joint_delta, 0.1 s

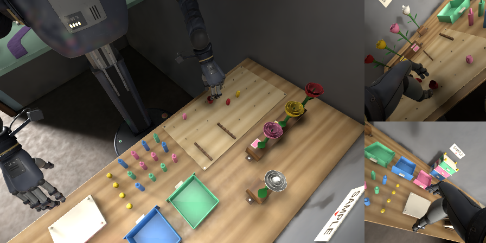R joints 43 82 -63 133 -141 59 -117, 430 -310 214, 0 0 -100, 100 0 0, 96, tips 15 -12 123, 21 106 124, 4 106 125, -13 107 122, -28 104 102. L joints -33 42 1 128 19 -54 26, 343 310 73, 0 0 -100, -100 5 0, 38, tips 14 -20 125, 24 -73 126, 6 -73 125, -10 -40 66, -22 -39 59. Torso joints 820. Base. Camera 772 -32 742, -48 21 -85, 54 84 -10

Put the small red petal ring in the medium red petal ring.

L503493491484493513496501t500500500r500500500l500500500 B500500500
